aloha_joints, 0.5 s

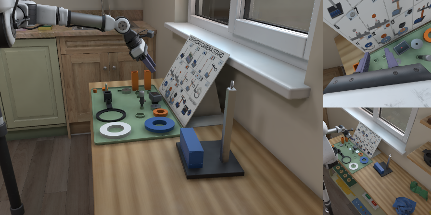R joints -104 91 99 91 87 46 -160, 655 493 143, 57 10 -82, -6 -98 -16, 42. Torso joints 682. Base. Camera 630 -788 492, 5 92 -39, 100 -5 1
[-1.807, 1.585, 1.727, 1.588, 1.522, 0.803, -2.790, 0.38, 0.682, 0.000, 0.000, 0.000]

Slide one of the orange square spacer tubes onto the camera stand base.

[-1.780, 1.435, 1.628, 1.227, 1.334, 0.796, -2.614, 0.38, 0.682, 0.000, 0.000, 0.000]
